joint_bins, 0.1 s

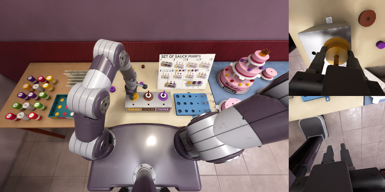R joints 71 -12 34 125 0 34 -71, 139 -414 317, 0 0 -100, 0 -100 0, 21. L joints -17 39 28 96 1 17 88, 415 81 136, -1 0 -100, 95 -32 -1, 53. Torso joints 852. Base. Head 0 62. Camera 6 -2 889, 47 0 -88, 0 -100 0

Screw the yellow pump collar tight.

128 128 128 128 128 128 128 56 128 128 129 127 128 129 88 134 128 128 128 128 128 128
